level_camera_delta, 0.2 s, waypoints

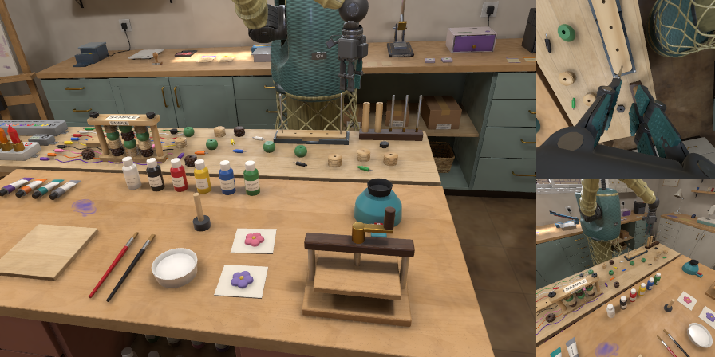R 237 425 1281, -1 100 0, 69 1 72, 24. Base. Camera 1467, -4 51 86, 100 7 0

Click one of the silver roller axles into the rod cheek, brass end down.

R534501493500519499500 B500500500
